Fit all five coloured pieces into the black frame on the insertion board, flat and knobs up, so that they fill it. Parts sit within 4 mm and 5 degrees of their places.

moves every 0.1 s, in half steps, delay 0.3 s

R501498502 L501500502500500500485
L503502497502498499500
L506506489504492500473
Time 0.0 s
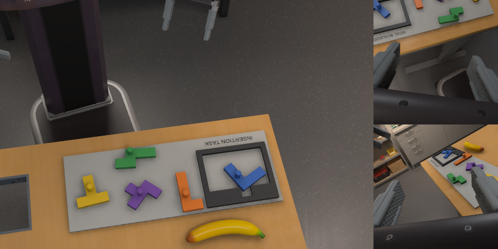C561 R408786441597514483480517403094e340712440 L515785475484573434404503527094e516674516

L514512476510486498500
R500500500 L519520465515478495485
L524526456518472496500
L529528452517468499484
L531528451517468499500
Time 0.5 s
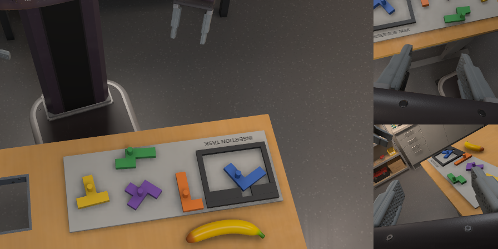C561 R408786441597514483480517403094e340712440 L517788469492578438401503517048e513675510

L532530448517466499500
L532530448516466502500
L532530448512466501500
L534530448510464502500
L535532447510464502500
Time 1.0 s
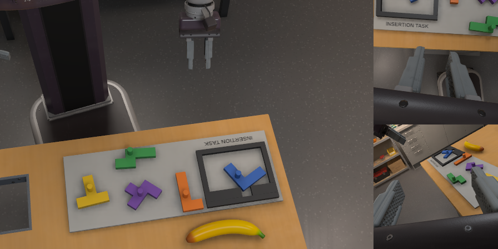C561 R408786441597514483480517403094e340712440 L525796455508587451401502487032e508680497

L535532447507464501500
L535532447505464502500
L535532447505462502500
L534532448503462501500
Re499500498 L535528451499462498500e485580496
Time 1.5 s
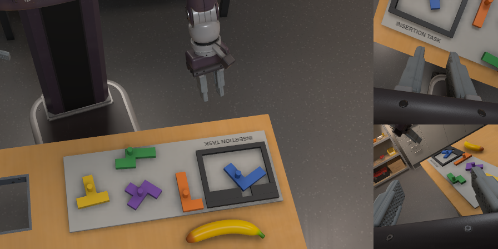C561 R408786440597514483480517403094e340712440 L534806440520591463410502455032e507691486

L537528451497462497500
L536530449496464495500
Re499500498 L536530449495464494500e503558463
L533530452492464493500
L531530453491464491500
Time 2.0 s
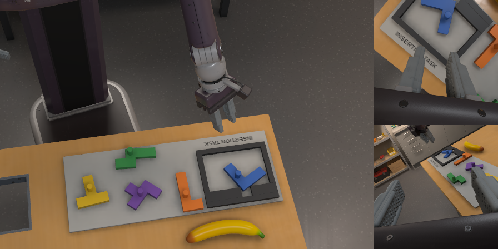C561 R408786440597514483480517403094e340712440 L544816423532591473433501425032e503712483

L529532456492466486500
L525538463491466484500
L520540471491468484500
L515540480493474485500
L509532487494480487500e498532466
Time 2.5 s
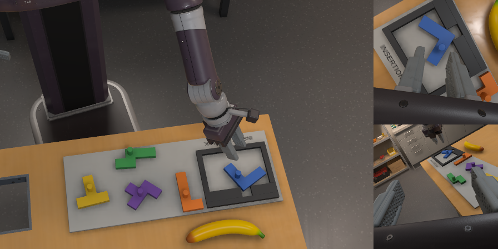C561 R408786441597514483480517403094e340712440 L551826411548586480461501408032e502731473

L506520495496488491500
L504510498498494495500
hold
L503498501
hold
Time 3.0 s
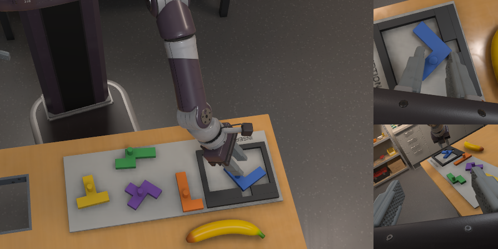C561 R408786440597514483480517403094e340712440 L552832408557581485474500403032e501741467

hold
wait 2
L502498505
hold
hold
L501500502
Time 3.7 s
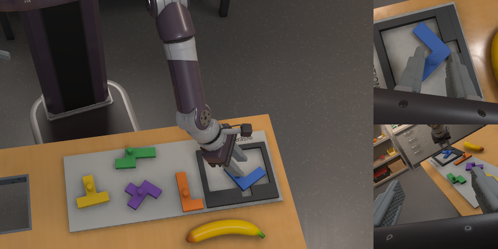C561 R408786440597514483480517403094e340712440 L552832408557581485474500403032e501741467

L504508500
L506518499e505510491
L507528501498500501500
L505534502
Re501500497 L503530501497500499500e504522489
L501522502
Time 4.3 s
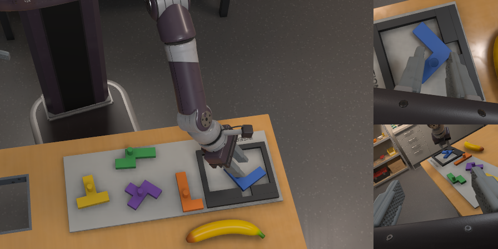C561 R408786441597514483480517403094e340712440 L553835408557581485474500403032e502744466

L501514502
L501510502
hold
hold
hold
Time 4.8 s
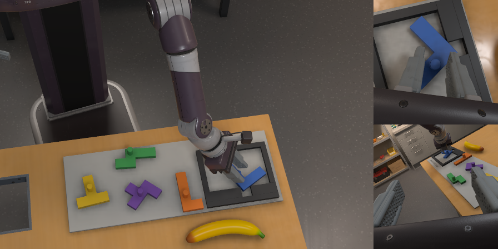C561 R408786440597514483480517403094e340712440 L554842408557581484474499403032e503749465

L499498503500500500468
hold
hold
hold
hold
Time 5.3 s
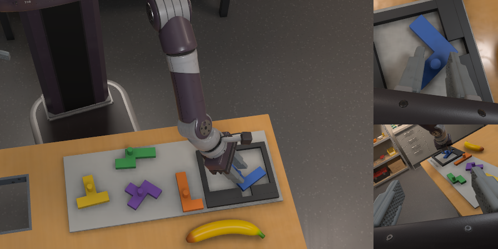C561 R408786441597514483480517403094e340712440 L554842408557581484474499403014e503749465

hold
L501484502
L501468502
L503458501499508503500
L501460502501518502500
L501468502501528502500
L501478502502534504500
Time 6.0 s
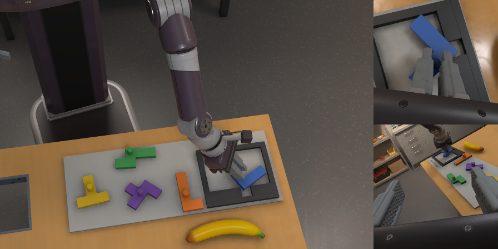C561 R408786440597514483480517403094e340712440 L554838408557581484473499404014e503743465

L500484504502536504500
L498486505501538502500
L498486505501538502500
L496488506501536502500
L495488509501536502500
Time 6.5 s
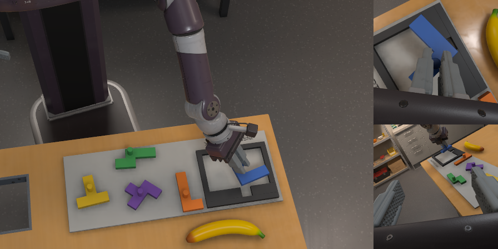C561 R408786441597514483480517403094e340712440 L554831408548582469447500415014e506734470

L495490509501538502500
L495492509501536502500
L494492511499536503500
L494492511498536501500
L493494514500536500500
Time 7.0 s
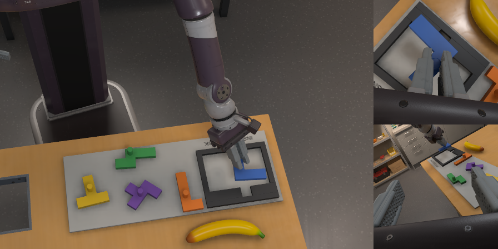C561 R408786441597514483480517403094e340712440 L552828409534583455421500439014e510729475

L495496513500538500500
L492498512498538501500
L492498512498536501500
L493498514498536501500
L493498514498536501500
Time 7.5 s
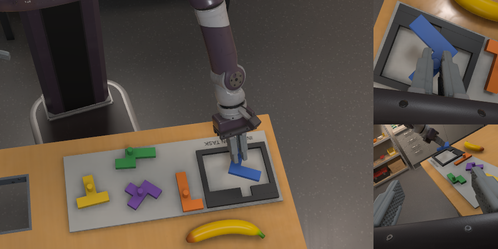C561 R408786441597514483480517403094e340712440 L550827412515583446404500474014e515727480

L493500514498538501500
L493500514498538501500
L492502517498536501500
L493502514498536501500
L493502514498536501500
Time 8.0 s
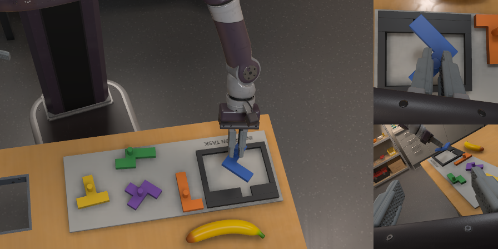C561 R408786441597514483480517403094e340712440 L548828415495582443400500509014e521728482

L493504514498536501500
L495504513496536502500
L495506513498536501500
L495506513498536501500
L496508511498534501500
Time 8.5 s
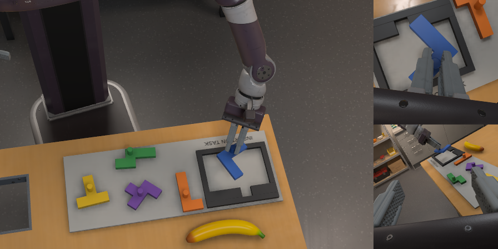C561 R408786441597514483480517403094e340712440 L547829419478581446408500539014e527732482

L496510511500530500500
L495518509500522500500
L495526509500512500500
L498528505
Re501500497 L499520503e513506490
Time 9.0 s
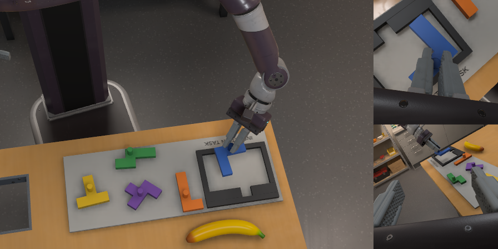C561 R408786441597514483480517403094e340712440 L546832421462581455424500565014e531739481

L499510503
hold
hold
L499496503500502500500
hold
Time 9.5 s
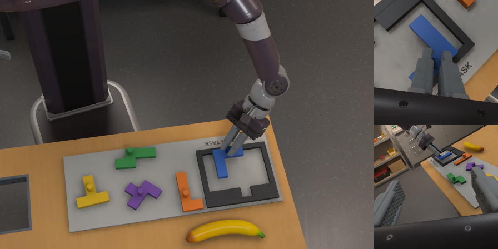C561 R408786441597514483480517403094e340712440 L545838422460581457427500568014e532741480

hold
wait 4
L498498501
hold
hold
hold
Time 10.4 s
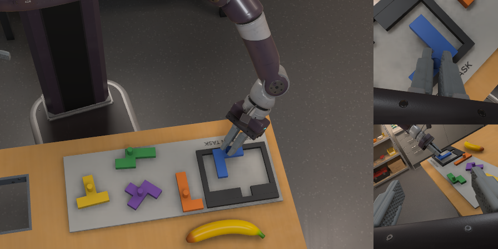C561 R408786441597514483480517403094e340712440 L545837422460581457427500568014e532741479

L501504502497500499500
L503510501
L503512501
L501512502
L500512504
L500512504
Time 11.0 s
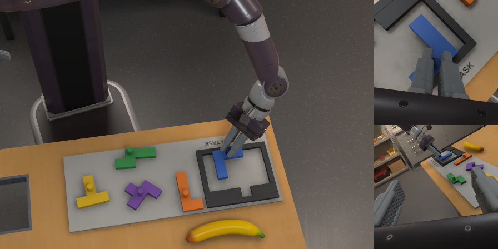C561 R408786441597514483480517403094e340712440 L545839422460581457427501569014e532744479

L500510504
L500508504
hold
hold
hold
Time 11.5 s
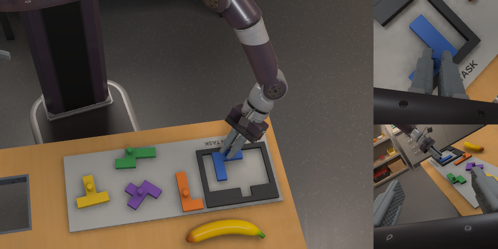C561 R408786441597514483480517403094e340712440 L545842422460581456427501569013e532747480

L501502502500500500519
hold
hold
hold
L497496503
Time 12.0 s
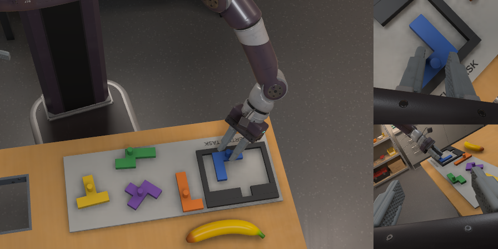C561 R408786441597514483480517403094e340712440 L545843422460581456427501569032e533747480

L499484503
L498468501
L496442502500506500500
L486428502500516500500
Re503500501 L452440502500524500500e489432481
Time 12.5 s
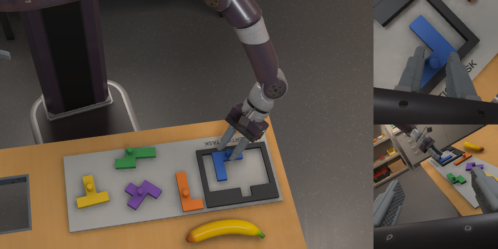C561 R408786441597514483480517403094e340712440 L545840422460581456427501568032e532744480

L418464502502530499500
L400486501502532499500
L395500501500534500500
L398504502500534500500
L399506504501532502500
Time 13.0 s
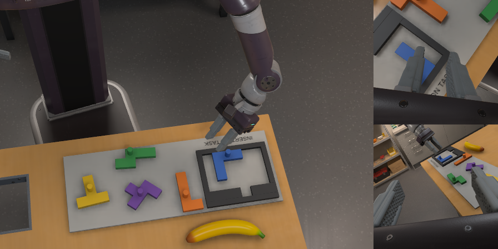C561 R408786441597514483480517403094e340712440 L527828422452582468446502584032e527728475

L399506504501532502500
L401506503500532500500
L400508501500534500500
L402510502500532500500
L414512504500528500500
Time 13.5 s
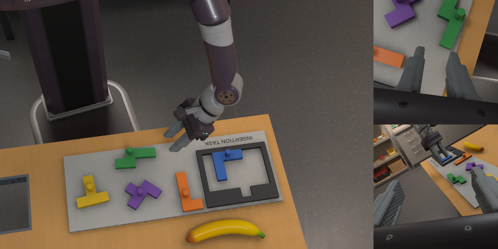C561 R408786441597514483480517403094e340712440 L502830422446582482471501596032e514726467

L432512504500522500500
L453512503500516500500
L475508503500508500500
L490504502
hold
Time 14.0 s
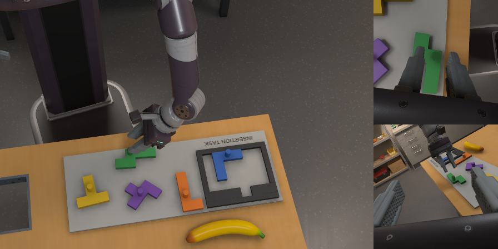C561 R408786440597514483480517403094e340712440 L480834422444583497495501600032e502729462

L501498502
hold
L501500502498502501500
L501508502
L502516504500500500500
L502522504
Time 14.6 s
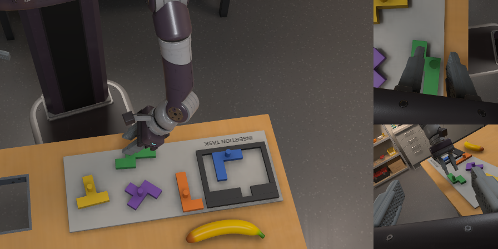C561 R408786441597514483480517403094e340712440 L479834422444583497496501600032e501730461

L502526504
L502526504
L502520504
L501512502
L501506502
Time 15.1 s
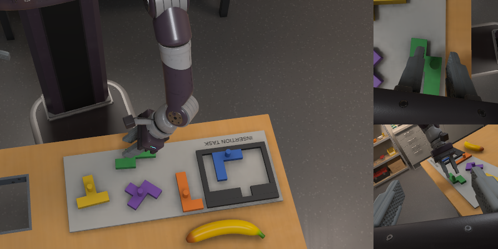C561 R408786440597514483480517403094e340712440 L479840423444582497496501600032e501736461

L501502502
hold
hold
L502498504500500500468
hold
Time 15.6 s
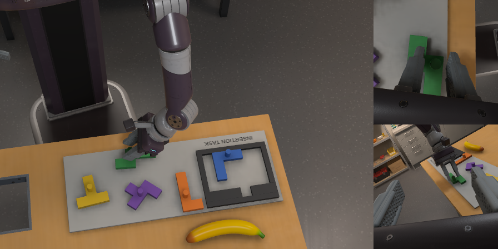C561 R408786441597514483480517403094e340712440 L479843422444583497496501600032e501738461

hold
hold
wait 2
L501484502
L501466502500498500500
L503452501500490500500
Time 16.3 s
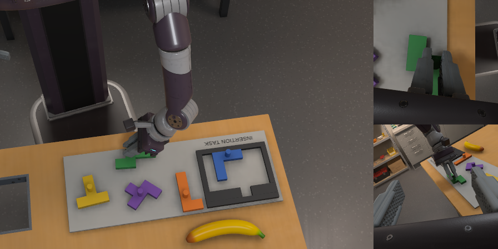C561 R408786441597514483480517403094e340712440 L479843423444583497496501600014e501737461

L506448499501478502500
L513458501501470502500
L520470500501466502500
L528480498500464500500
L532484499500464500500
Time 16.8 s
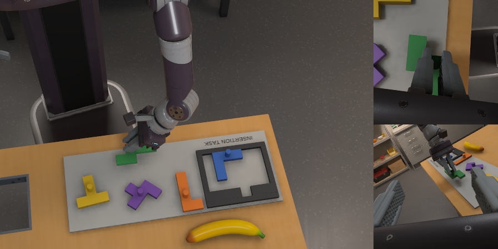C561 R408786441598514483480517403094e340712440 L481832422445582488481501598014e502726463

L532488499500464500500e507488525
L534492498500462500500
L534494498502462499500
L535496500501464497500
L534496498502464495500
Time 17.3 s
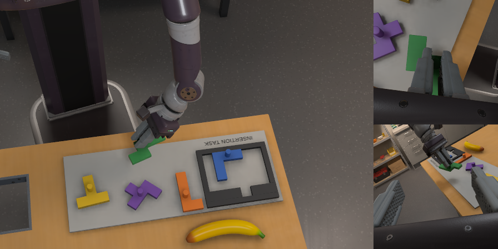C561 R408786440597514483480517403094e340712440 L489828421452582470448501586014e504721469

L533494496504464494500
L534494498506464495500
L535496500506464495500
L536496497505464496500
L534496498505464496500
